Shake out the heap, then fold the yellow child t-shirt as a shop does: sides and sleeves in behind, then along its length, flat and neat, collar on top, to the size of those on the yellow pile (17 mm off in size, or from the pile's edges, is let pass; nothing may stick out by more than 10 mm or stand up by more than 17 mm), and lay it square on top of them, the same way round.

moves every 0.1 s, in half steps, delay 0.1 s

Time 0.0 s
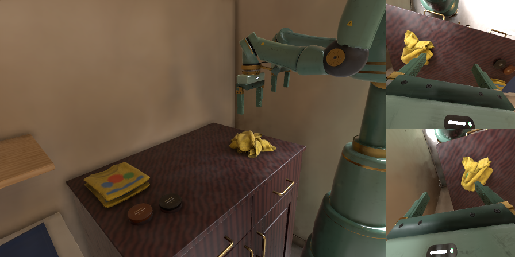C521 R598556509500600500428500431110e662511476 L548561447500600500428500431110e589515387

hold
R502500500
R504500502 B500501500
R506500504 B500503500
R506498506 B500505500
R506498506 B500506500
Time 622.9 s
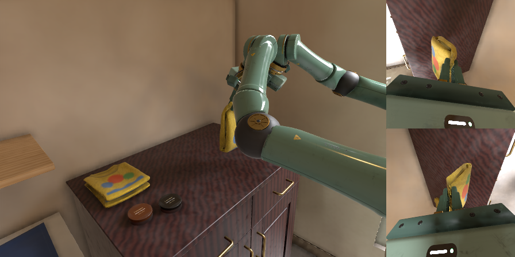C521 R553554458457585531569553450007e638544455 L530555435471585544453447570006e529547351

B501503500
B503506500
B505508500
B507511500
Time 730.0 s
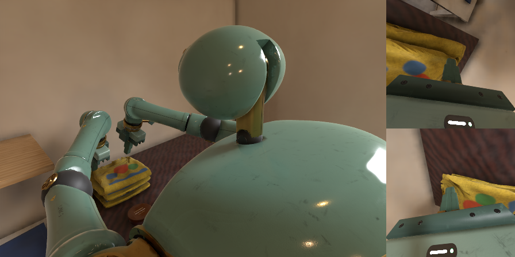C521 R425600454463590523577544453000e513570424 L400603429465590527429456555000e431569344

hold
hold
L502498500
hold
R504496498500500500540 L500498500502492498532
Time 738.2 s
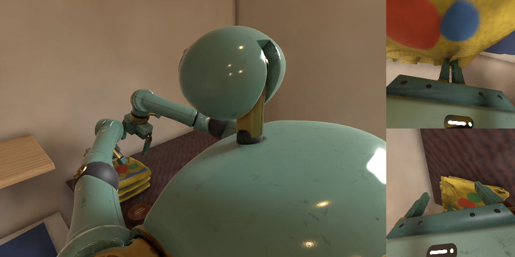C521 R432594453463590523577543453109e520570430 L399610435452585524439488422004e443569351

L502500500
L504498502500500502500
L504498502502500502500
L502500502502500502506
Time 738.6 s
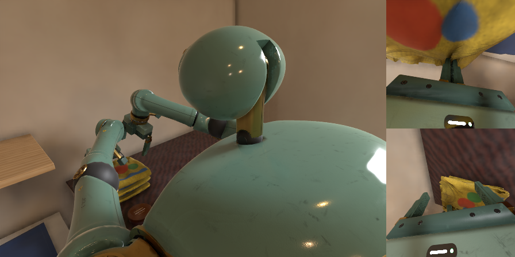C521 R432594453463590523577543453109e520570430 L400610435452584524439488421004e443569351

L500500500
hold
hold
hold
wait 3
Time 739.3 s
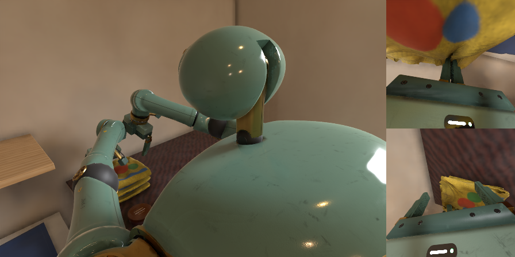C521 R432594453463590523577543453109e520570430 L400610435451584525439488421004e443570351

hold
L500500500
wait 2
L500498500
L500494500
L500488498502500500500
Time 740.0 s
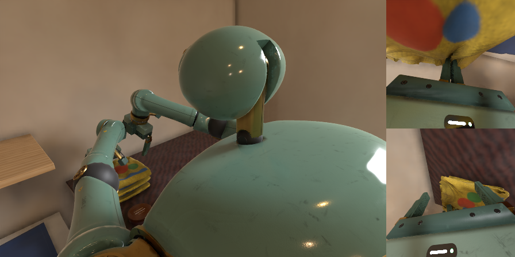C521 R432594453463590523577543453109e520570430 L400610435451584525439488421004e443570351

L500484498502500498500
L498484498502500498500
L500482498502500498500
L500484496
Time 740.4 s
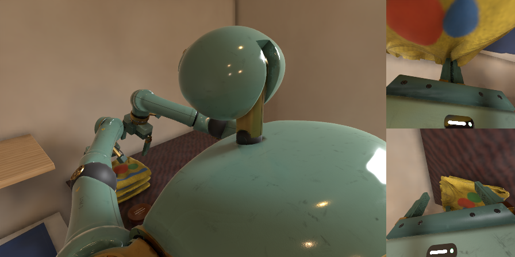C521 R432594453463590523577543453109e520570430 L400608435452584526439490421004e442569350

L500484498502500498500
L498484498
L496488494504500498500
L494496490504500498500
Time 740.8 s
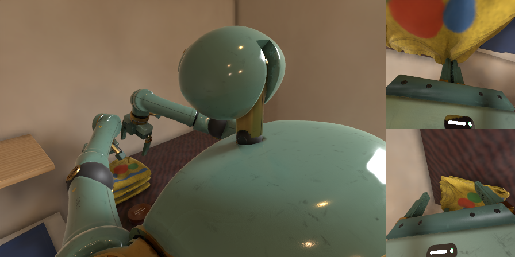C521 R432594453463590523577543453109e520570430 L399605435453584527439491421004e440568350

L492500488504500498500
L494498490504500498500
L494498490504500496500e478508485
L494498488504500496500e478504485
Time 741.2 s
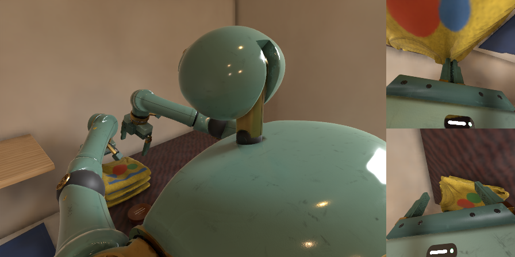C521 R432594453463590523577543453109e520570430 L398604433454584530439495421004e436572347

L492496488e480506484
L492498488504500498500e482510488
L494498490504500496500
L494498490504500496500
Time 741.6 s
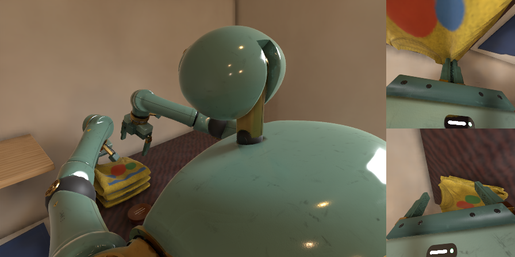C521 R432594453463590523577543453109e520570430 L396604431456584531439497421004e431573343

hold
L498498496
hold
hold
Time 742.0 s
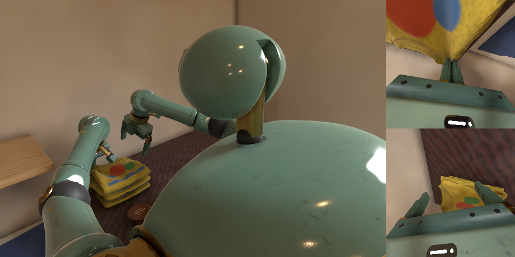C521 R432594453463590523577543453109e520570430 L395604430458584533439500421004e429575342

hold
L500500498500496502500
L498502496500494502500
L498504494500492500500
L496504494502492500500
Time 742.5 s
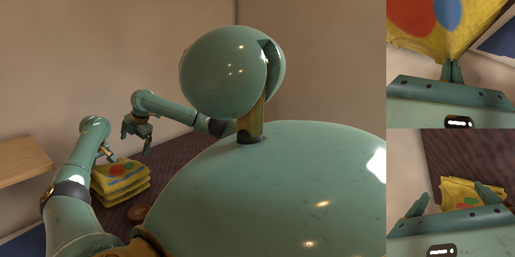C521 R432594453463590523577543453109e520570430 L395604429456584532441500419004e430575342

L496504494502492500500
L498504494500492502500
L500506496
L502508498500498500500
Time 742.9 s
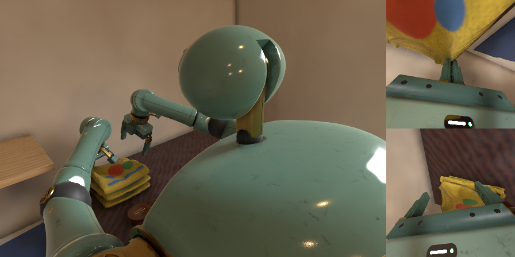C521 R432594453463590523577543453109e520570430 L394605428454584530446500416004e430575342

L500508500
L500508500
L502508500
L502508498
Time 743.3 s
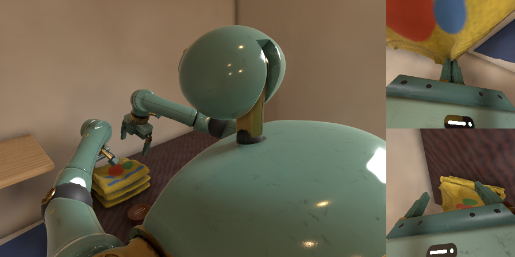C521 R432594453463590523577543453109e520570430 L394607429454584530446500416004e430576342

hold
hold
L502498500
hold
hold
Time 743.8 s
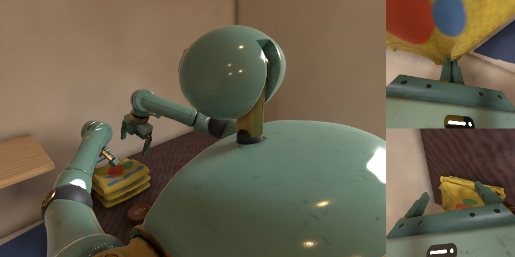C521 R432594453463590523577543453109e520570430 L394608428454584530446500416004e430577342

hold
L494496494500496500518
L490494488500492500500
L486494484502488502500
L488496484502484504500
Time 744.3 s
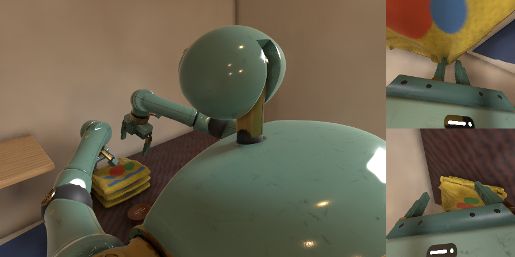C521 R432594453463590523577543453109e520570430 L393608427453584528448500414022e430577342

L486496484502482504500
L488494486502484504500
L494486490
L502480494500496502500
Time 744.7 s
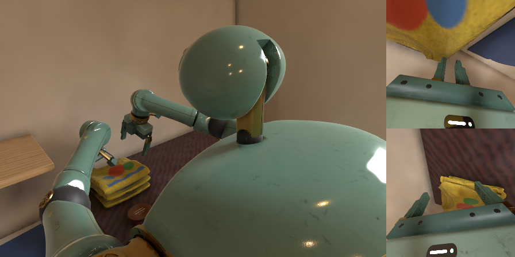C521 R432594453463590523577543453109e520570430 L390607425448582524458501409022e429577341

L506476498
L506476500
L506476500
L506478498
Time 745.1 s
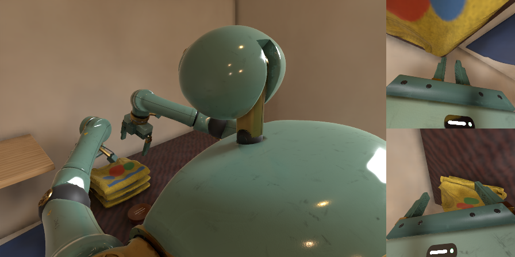C521 R432594453463590523577543453109e520570430 L391603424447582523460500408022e429576341

L504486500
hold
hold
L500498498
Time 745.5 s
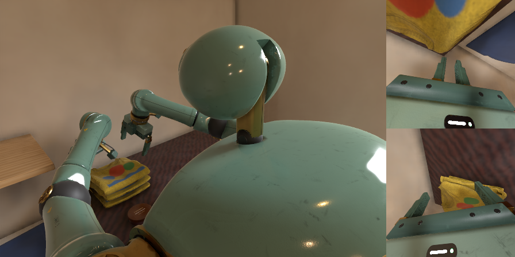C521 R432594453463590523577543453109e520570430 L391600424447582523460500408022e430575342

R500496496 L504496496500502500540
R496488488500504500500 L516482494498508496540
R489480476498508498500 L532466491496512492540
R487476470498510496500 L540456489496516490540
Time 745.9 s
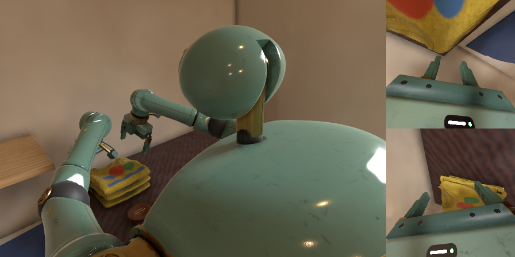C521 R432593453464590523576543452109e519569429 L393599424449582524458500409061e429575341

R489476470498510496500 L540460491494518490538
R494484480 L526474493490522494500
R496492490498502498500 L514488498486528502500
R498496496 L506496498486532506500
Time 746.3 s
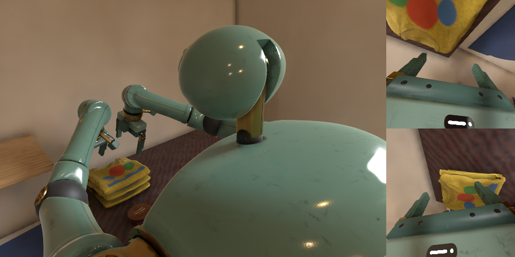C521 R430589447467591524574541446109e515565427 L400591422457586526446499416110e428573341

R498496496500502500500 L506496498486532506500e492492494
R500498494 L506494498486532506500
R500498494500502500500 L506494498486532508500
R500498496 L504496498486532508500
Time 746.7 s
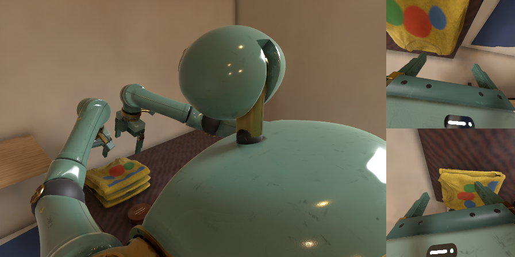C521 R429588446468592524573540445109e514565426 L401591422459587527429488431110e427572340

R500496496500502498500 L504496498486532506500
R500496494 L504494498488532506500
L504494498488532508500
R500498494498502500500 L506496498486532508500
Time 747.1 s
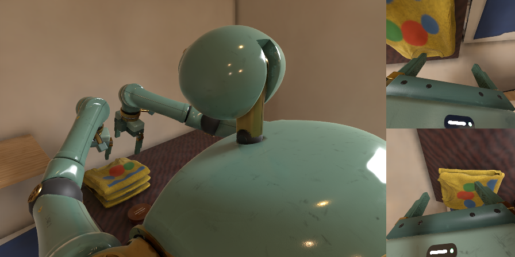C521 R429588446469592524573539444109e513564425 L402590422461588528416478451110e426571340

R500496494 L506494500486530506500
L506494498486530506500
R500496496 L506496498486532506500
R498496494500502500500 L504496498486532508500
